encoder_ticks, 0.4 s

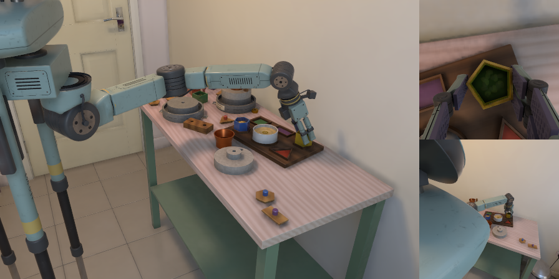R joints -44 91 83 70 107 77 -38, 950 119 62, 43 8 -90, 18 -98 0, 54. Torso joints 609. Base. Camera 471 -943 650, 12 87 -48, 99 -14 0
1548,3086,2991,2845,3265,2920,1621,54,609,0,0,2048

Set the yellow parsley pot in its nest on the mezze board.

1547,3081,2994,2847,3268,2915,1619,44,609,0,0,2048
